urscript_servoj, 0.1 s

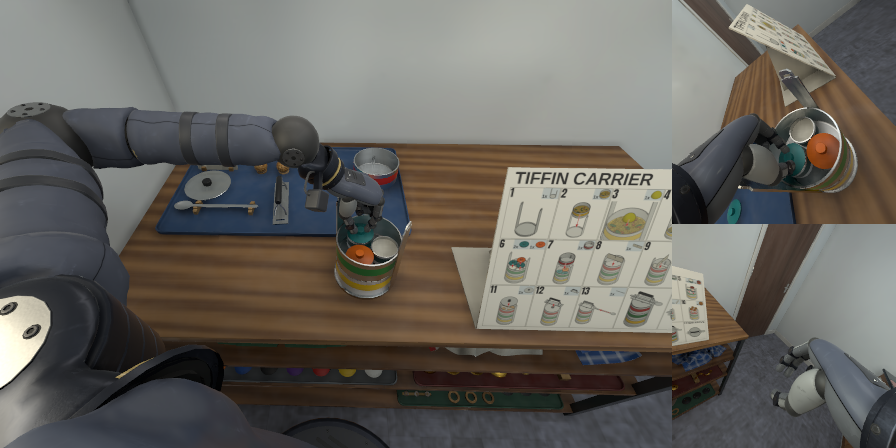R joints -42 48 113 129 86 -101 21, 208 -550 323, 35 -1 -94, 80 -52 30, 26, tips 15 26 124, 24 67 125, 6 67 125, -10 40 66, -21 39 59. L joints 90 67 -95 123 82 -48 8, 463 180 114, 1 -2 -100, -63 77 -2, 4, tips 15 -34 125, 16 -60 126, 6 -45 63, -10 -42 56, -22 -42 51. Torso joints 625. Head 30 49. Camera 118 39 544, 57 33 -75, 50 -87 0
servoj([-0.7418, 0.8407, 1.9743, 2.2499, 1.4958, -1.7663, 0.3696]) # right
rq_move(186) # right
set_thumb([0.015, 0.026, 0.124]) # right
set_index([0.024, 0.067, 0.125]) # right
set_middle([0.006, 0.067, 0.125]) # right
set_ring([-0.010, 0.040, 0.066]) # right
set_little([-0.021, 0.039, 0.059]) # right
servoj([1.5672, 1.1642, -1.6642, 2.1467, 1.4351, -0.8292, 0.1376]) # left
rq_move(244) # left
set_thumb([0.015, -0.034, 0.125]) # left
set_index([0.016, -0.060, 0.126]) # left
set_middle([0.006, -0.045, 0.063]) # left
set_ring([-0.010, -0.042, 0.056]) # left
set_little([-0.022, -0.042, 0.051]) # left
set_torso([0.625])
set_head([0.5199, 0.8487])

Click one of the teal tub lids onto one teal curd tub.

set_thumb([0.015, 0.025, 0.124]) # right
set_index([0.024, 0.066, 0.125]) # right
set_middle([0.006, 0.067, 0.126]) # right
servoj([1.5681, 1.1644, -1.6637, 2.1472, 1.4355, -0.8301, 0.1378]) # left
rq_move(236) # left
set_thumb([0.015, -0.031, 0.124]) # left
set_index([0.015, -0.063, 0.126]) # left
set_middle([0.006, -0.045, 0.062]) # left
set_ring([-0.011, -0.043, 0.056]) # left
